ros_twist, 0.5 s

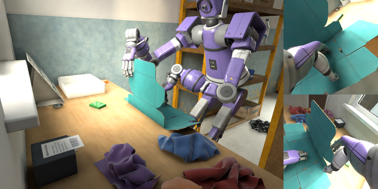R 544 -135 938, -19 7 -98, 81 57 -11, 69, tips 15 5 125, 21 89 125, 4 89 125, -13 89 122. L 420 -44 750, 2 -1 -100, -100 1 -2, 96, tips 15 1 124, 21 -109 121, 2 -112 119, -13 -113 119. Base. Camera 1041 740 1155, -50 -80 -33, -85 53 2

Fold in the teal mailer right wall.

right_twist: {linear: {x: -0.106, y: -0.022, z: -0.045}, angular: {x: 0.13, y: -0.14, z: 0.62}}
right_gripper: {position: 0.083}
right_thumb: {thumb_x: 0.000, thumb_y: -0.016, thumb_z: 0.000}
right_index: {index_x: -0.001, index_y: 0.018, index_z: 0.000}
right_middle: {middle_x: 0.000, middle_y: 0.016, middle_z: 0.000}
right_ring: {ring_x: 0.000, ring_y: 0.016, ring_z: 0.000}
left_twist: {linear: {x: 0.000, y: 0.000, z: 0.000}, angular: {x: 0.00, y: 0.00, z: 0.00}}
left_gripper: {position: 0.095}
left_thumb: {thumb_x: 0.000, thumb_y: 0.014, thumb_z: -0.001}
left_index: {index_x: 0.000, index_y: -0.005, index_z: 0.000}
left_middle: {middle_x: 0.002, middle_y: 0.003, middle_z: 0.004}
left_ring: {ring_x: 0.000, ring_y: 0.000, ring_z: 0.000}
cmd_vel: {linear: {x: 0.000, y: 0.000}, angular: {z: 0.000}}
